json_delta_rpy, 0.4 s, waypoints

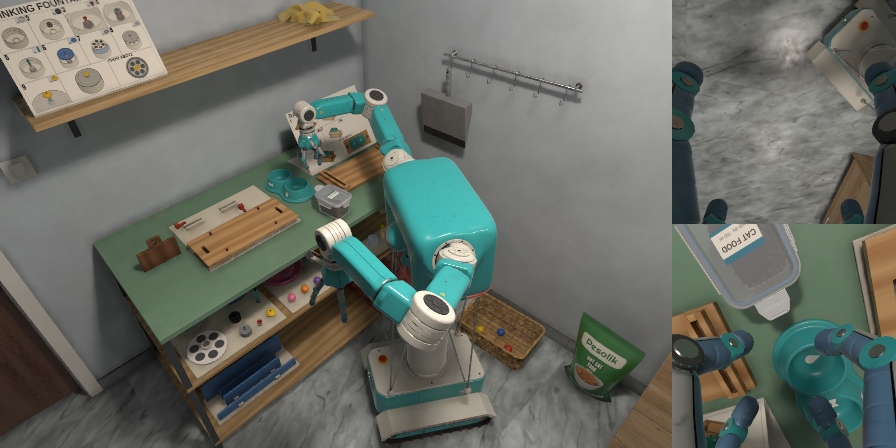R 352 -500 207, -1 0 -100, 83 -56 -1, 58, tips 0 -36 123, 36 0 123, 0 36 123, -35 0 123. L 365 268 251, 0 0 -100, 0 -100 0, 126, tips 0 73 123, 73 0 123, 0 -73 123, -73 0 123. Base. Camera 437 1072 1167, -8 -77 -64, -98 16 -7

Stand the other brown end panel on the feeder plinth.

{"right": {"position": {"x": 0.2, "y": 0.1, "z": 0.0}, "rotation": {"roll": -0.1, "pitch": 0.1, "yaw": -0.5}, "thumb": {"thumb_x": 0.0, "thumb_y": 0.2, "thumb_z": 0.0}, "index": {"index_x": -0.4, "index_y": 0.0, "index_z": 0.0}, "middle": {"middle_x": 0.0, "middle_y": 0.6, "middle_z": -0.1}, "ring": {"ring_x": -0.3, "ring_y": 0.0, "ring_z": 0.1}}, "left": {"position": {"x": -0.1, "y": -0.4, "z": 0.7}}, "base": {"forward": 24.6, "left": -6.8, "turn_left": 14.2}}
